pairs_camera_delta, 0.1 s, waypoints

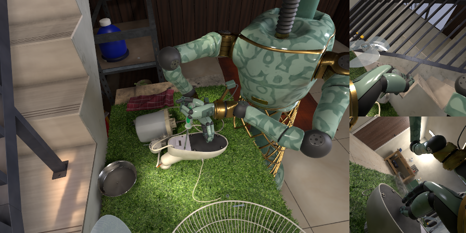R 128 84 805, 15 96 25, 36 18 -92, 7, tips 13 30 103, 18 50 105, 4 50 105. L 11 -49 670, -80 -43 42, 60 -59 54, 0, tips 30 -57 88, 16 -32 54, 5 -32 51. Camera 740, -10 -70 -71

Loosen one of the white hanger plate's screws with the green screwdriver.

R: position x=-1 y=+5 z=+4 rotation rx=+0.2 ry=-0.2 rz=-0.1 grip=+20 thumb thumb_x=-1 thumb_y=-20 thumb_z=+3 index index_x=+0 index_y=-1 index_z=+0 middle middle_x=+0 middle_y=-1 middle_z=+0 | L: position x=-12 y=+23 z=-19 rotation rx=+4.4 ry=-24.6 rz=-23.9 thumb thumb_x=-2 thumb_y=-5 thumb_z=-3 index index_x=+0 index_y=-3 index_z=-4 middle middle_x=+0 middle_y=-2 middle_z=-4
